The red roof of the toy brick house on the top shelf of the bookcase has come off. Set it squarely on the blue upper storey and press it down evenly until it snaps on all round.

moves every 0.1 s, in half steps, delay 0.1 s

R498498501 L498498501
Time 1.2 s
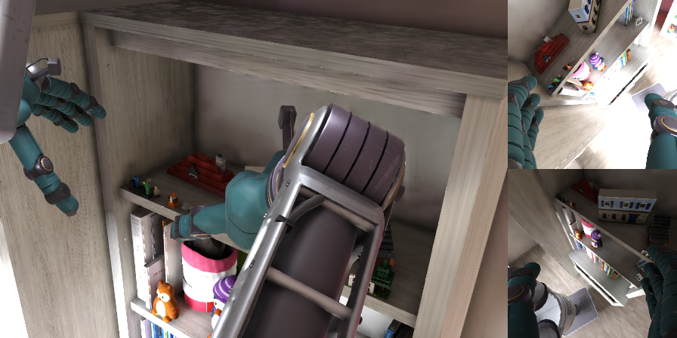C526 R505601404484566573599506516201t500381732i537616735m500616735r463616735e477596251 L414601467546580538514536408202t500620732i537383734m500383734r463383734e318598365

L498498501
L500500500
L503502501497502499500e510496492
R497496499 L508504503497502497500e518492486
L510506505497502497500e524490484
L513508506496502495500e529488480
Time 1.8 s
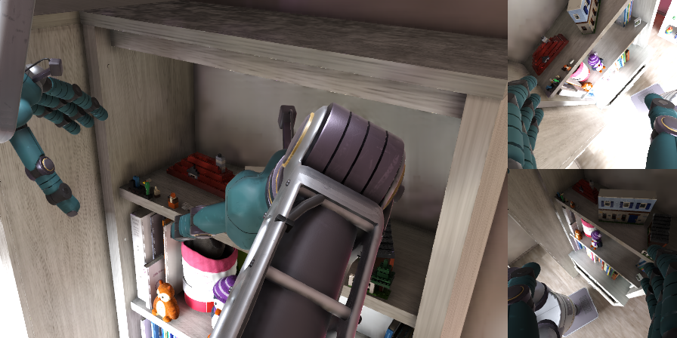C526 R505600404484566573599506516201t500381732i537616735m500616735r463616735e477596251 L415602467547580537513535407202t500620732i537383734m500383734r463383734e320597363

L516508509495502493500e534486478
L517506510495502493500e540484476
L518506512495502493500e544482476
L517506517496500491500e546482475
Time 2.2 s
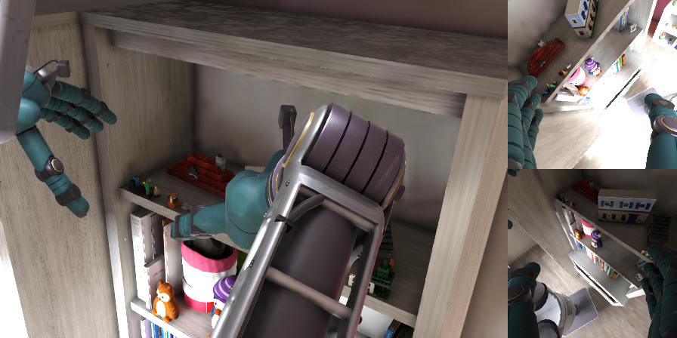C526 R505600404484566573599506516201t500381732i537616735m500616735r463616735e477596251 L419604468550580533513531406202t500620732i537383734m500383734r463383734e328593359

L516504519497498488500e548484475
L513502523497498488500e549486476
L510500524500498489500e548486481
L508498525500498489500e547486482
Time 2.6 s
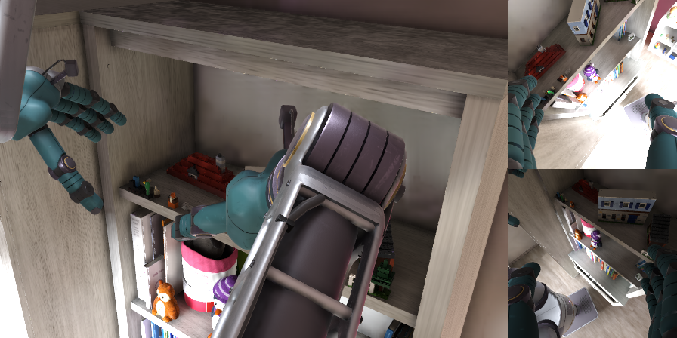C526 R505600404484566573599506516201t500381732i537616735m500616735r463616735e477596251 L424605473556577530515526405202t500620732i537383734m500383734r463383734e341588354

L505496524500496489500e543488483
L502496523501496491500e538492487
L501496519503496492500e530494488
L500496515e524496490
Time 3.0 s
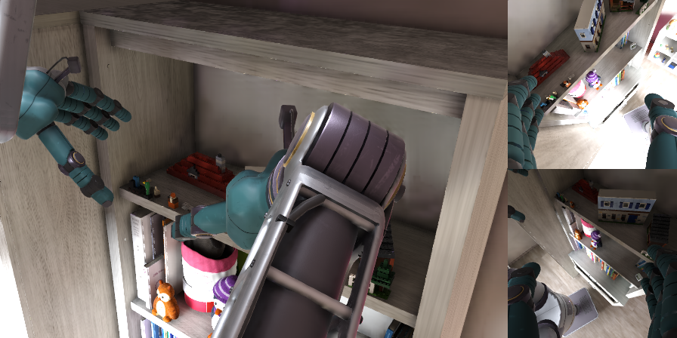C526 R505600404484566573599506516201t500381732i537616735m500616735r463616735e477596251 L426605478561573531518525405202t500620732i537383734m500383734r463383734e349586352

L498496512503498497500e517496493
L498498505501498497500e509500496
Le505500496
hold
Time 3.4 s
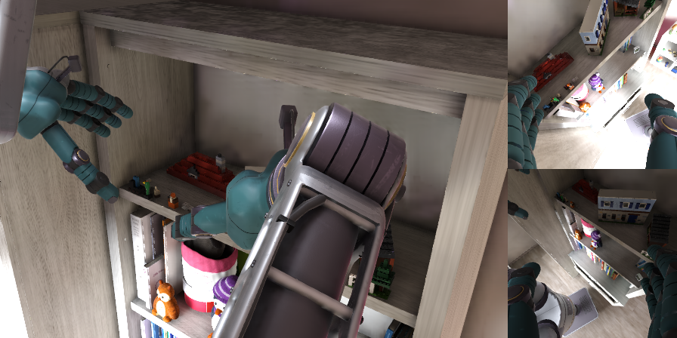C526 R505600404484566573599506516201t500381732i537616735m500616735r463616735e477596251 L426604481562571533520526406202t500620732i537383734m500383734r463383734e351585352

hold
hold
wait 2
L494496500
hold
